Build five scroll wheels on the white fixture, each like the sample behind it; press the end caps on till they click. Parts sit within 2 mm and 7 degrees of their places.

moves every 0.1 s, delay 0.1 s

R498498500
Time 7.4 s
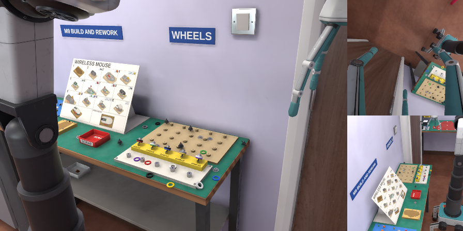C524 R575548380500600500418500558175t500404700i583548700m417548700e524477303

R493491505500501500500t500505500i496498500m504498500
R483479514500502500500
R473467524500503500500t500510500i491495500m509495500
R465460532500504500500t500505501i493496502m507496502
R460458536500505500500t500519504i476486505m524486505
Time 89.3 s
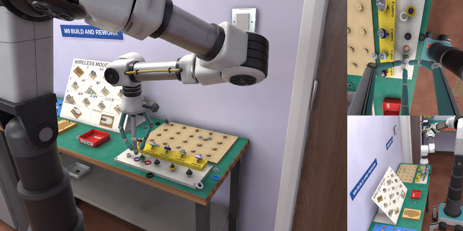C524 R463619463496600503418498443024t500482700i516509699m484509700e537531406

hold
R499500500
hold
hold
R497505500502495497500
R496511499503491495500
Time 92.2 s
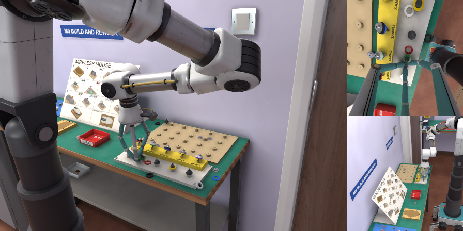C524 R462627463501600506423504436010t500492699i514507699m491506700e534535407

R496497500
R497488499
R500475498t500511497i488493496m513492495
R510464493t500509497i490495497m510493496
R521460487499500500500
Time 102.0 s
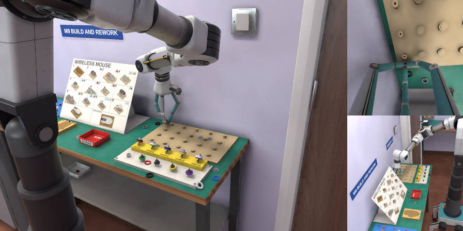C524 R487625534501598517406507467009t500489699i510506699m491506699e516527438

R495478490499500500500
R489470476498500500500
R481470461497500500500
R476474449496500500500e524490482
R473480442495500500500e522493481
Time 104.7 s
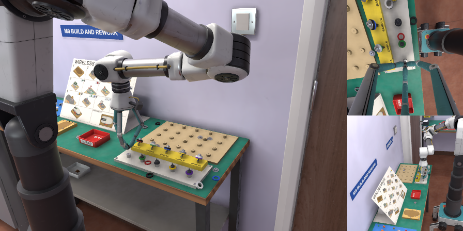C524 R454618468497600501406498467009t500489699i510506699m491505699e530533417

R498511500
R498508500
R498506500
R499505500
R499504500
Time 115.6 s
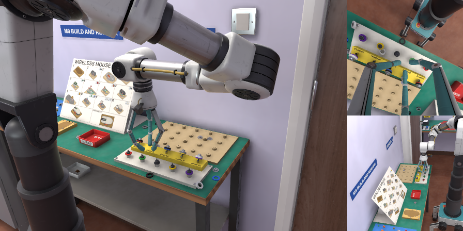C524 R477614458500600501418500558027t500480700i517510700m482510699e540535392

R560498475
R560499474
R560500474
R560502475
R559504475
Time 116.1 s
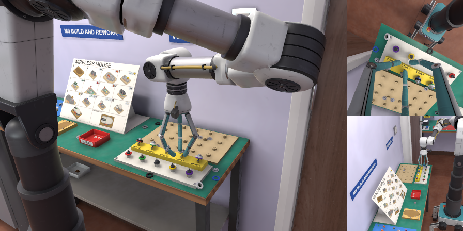C524 R503614446500600500418500558027t500480700i517510700m482510699e548522369

R556507476
R551510479
R536514485
R521516491
R508514496
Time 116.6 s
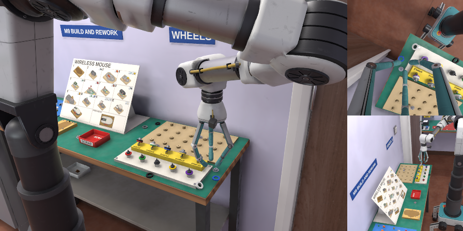C524 R526618436500600500418500558027t500480700i517510700m482510699e549514353

R502510499
R499506499
R498502500
hold
hold
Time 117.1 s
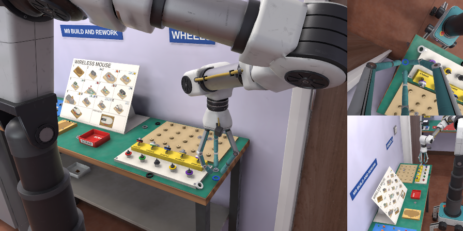C524 R528623434500600500418500558027t500480700i517510700m482510699e548515352

hold
R498505500
R498511500
R498515500e500503505
R499515500e500503504
R499512500
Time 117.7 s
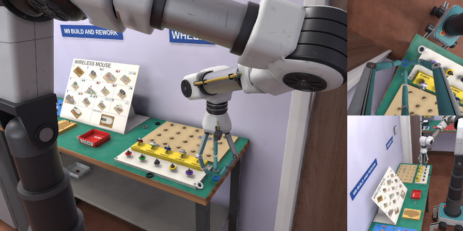C524 R528626435500600500418500558027t500480700i517510700m482510699e548517353

R499508499
R499504499
hold
hold
Rt500506500i495497500m504498500
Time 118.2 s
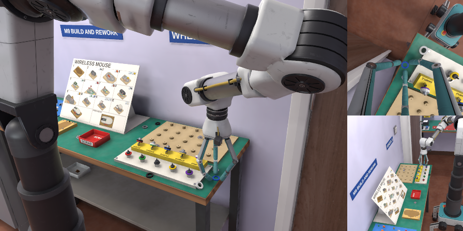C524 R528629435500600500418500558027t500480700i517510700m482510699e548518354

hold
Rt500506500m504498500
R499500500t500506500i495498500m504498500
Rt500506500i495497500m504498500
Rt500500499i499500500m504497500
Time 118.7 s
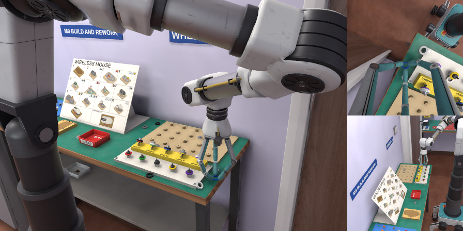C524 R528629435500600500418500558015t500488700i513507700m487508700e548518354

Rt500498500m504497500
Rt500504499i496498498m503498499
Rt500509498i490495497m507496497
Rt500513496i485492495m512493495
Rt500513495i485491494m513492494
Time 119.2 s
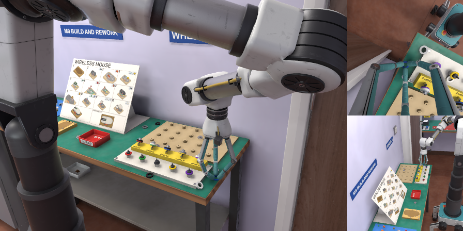C524 R528629435500600500418500558011t500490699i511507699m490506699e548518354

Rt500513496
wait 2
R497491500
R494480501
R483468505
R470464508
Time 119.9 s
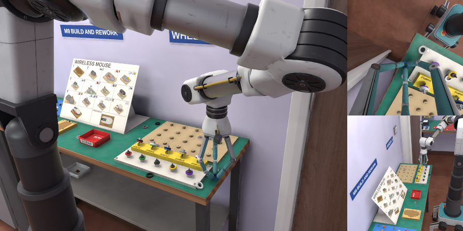C524 R528627435500600500418500558010t500490700i511507700m490507699e548517354

R457466513
R448471516499500500500
R443477518
R440482518e497516537
R439487519e495518541
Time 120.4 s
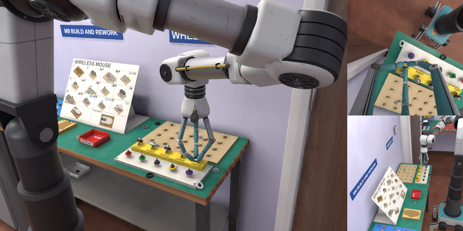C524 R511614441500600500418500558010t500490700i511507700m490507699e549519362

R439491518e492519544
R443496517
R449501516
R462506511
R476510507
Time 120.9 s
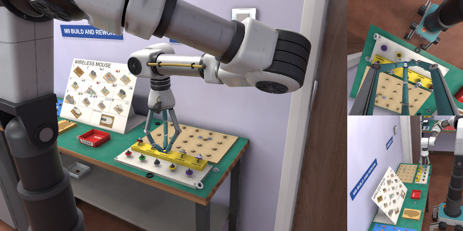C524 R487611450500600500418501558010t500490700i511507700m490507699e545528382

R488511502
R495509500
R498505500
hold
hold
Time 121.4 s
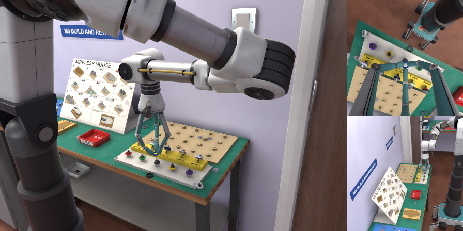C524 R481615452500600500418500558010t500490700i511507700m490507699e542532386

hold
R500505499
R500510499
R500513499
R499512500
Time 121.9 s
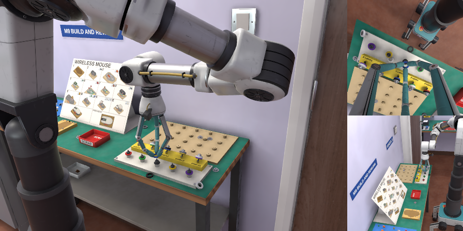C524 R481617451500600499418500558010t500490700i511507700m490507699e542533386

R499509500
R499508500
R499506500
R498505500
R498504500
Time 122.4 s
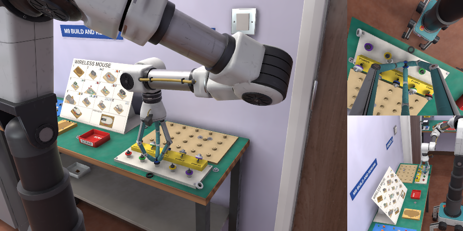C524 R481622452500600500418500558010t500490700i511507700m490507699e541535385

R498503499t500512496
R499502499t500508497i489493496m509494496
Rt500500499i497497499m502498499
Rt500494500i502501500m497501500
Rt500493500i503501500m496501500
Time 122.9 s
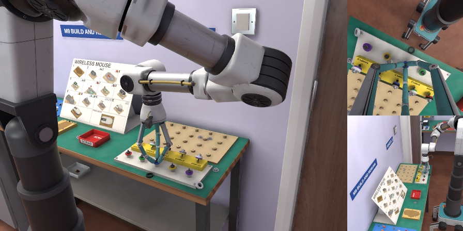C524 R481623451500600500418500558011t500490699i511506700m490507699e541536385

Ri504502500
Rt500498500i502501500
hold
R498499500t500501500
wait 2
R498490498t500496500i503502500m497502500
R496482493
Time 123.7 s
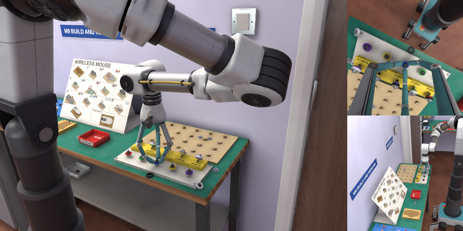C524 R481623452500600500418500558019t500484699i514508700m486508699e541536385

R492479480
R487484467
R484493461
R485501464
R490508476
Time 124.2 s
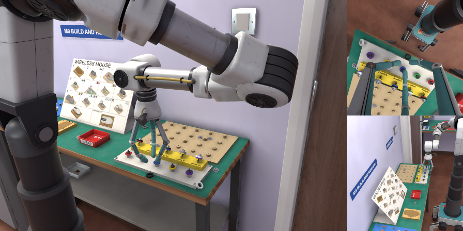C524 R477617443500600500418500558027t500480699i517510700m483510699e542535380

R494512487
R497512495
R498509499
hold
hold
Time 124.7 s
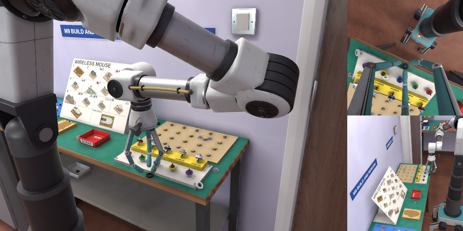C524 R475621436500600500418500558027t500480699i517510700m483510699e541537376

R499500500
Re503496498
hold
hold
hold
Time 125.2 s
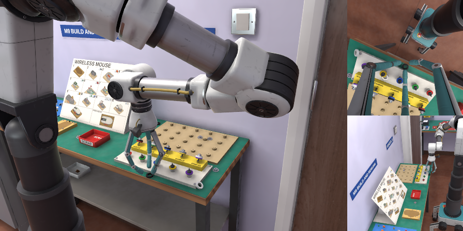C524 R475622436500600500418500558027t500480699i517510700m483510699e541537376

R498505500
R498511500
R498516500
R499516500501500500500
R499513499
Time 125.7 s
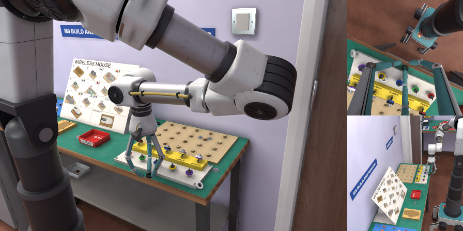C524 R475626437500600500418500558027t500480699i517510700m483510699e540538376

R498509499
hold
R497501501
R492500504
R486499506
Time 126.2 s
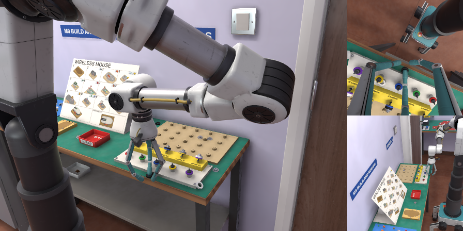C524 R474629437500600500418500558027t500480699i517510700m483510699e539540375

R482499509
R480499510
R479499511
R479499511
R480499511
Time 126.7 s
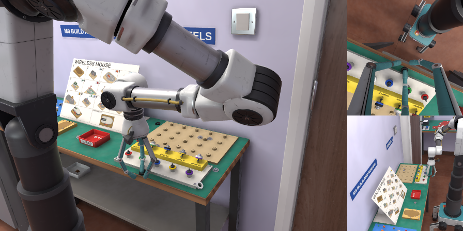C524 R467629441500600500418500558027t500480699i517510700m483510699e536544382

R479499511e491506518
R479499510
R479499510
R480499510
R480499511
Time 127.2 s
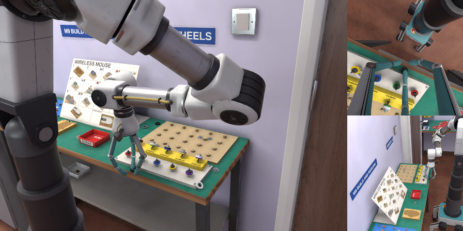C524 R459629446500600500418500558027t500480699i517510700m483510699e531548390

R480499511
R479499511
R479499511
R479499511
R480499510
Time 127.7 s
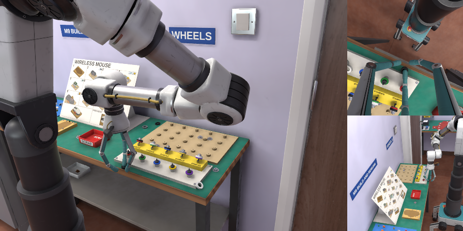C524 R451629451500600500418500558027t500480699i517510700m483510699e526551398

R480499511
R479499511
R479499511
R480499511
R480499512
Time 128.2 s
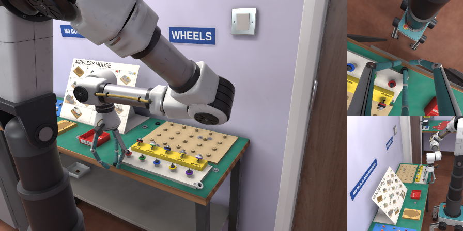C524 R442629456500600500418500558027t500480699i517510700m483510699e519555406

R481499513
R482499514
R485499514
R488499513e492499513
R492499509
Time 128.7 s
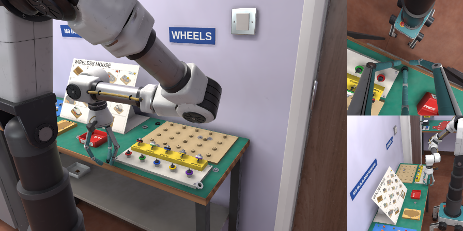C524 R436629462500600500418500558027t500480699i517510700m483510699e513556412

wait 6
R499500499
hold
hold
R499500500
hold
hold
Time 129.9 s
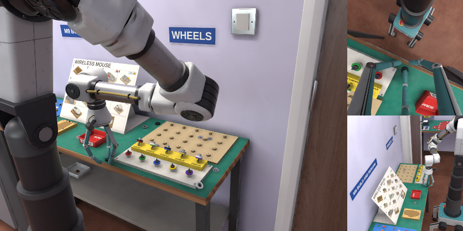C524 R435629464500600500418500558027t500480699i517510700m483510699e511556415

R499488500500501500500
R499476502500503500500
R500468508500509500500
R500470513500514500500
R500483512500514500500
